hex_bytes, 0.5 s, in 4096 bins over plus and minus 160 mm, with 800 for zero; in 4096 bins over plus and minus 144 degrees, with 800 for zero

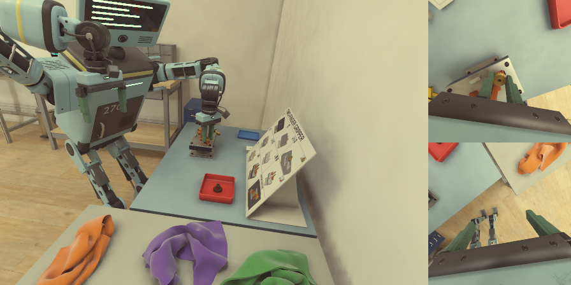R -306 237 632, 0 100 0, -50 0 -87, 110. L -1 428 902, 0 100 0, -73 -1 -68, 26. Base. Camera 531, 3 45 89, 100 -7 0

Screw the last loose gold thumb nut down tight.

8008008008008008000008067FC8047FE802B50D81800800800
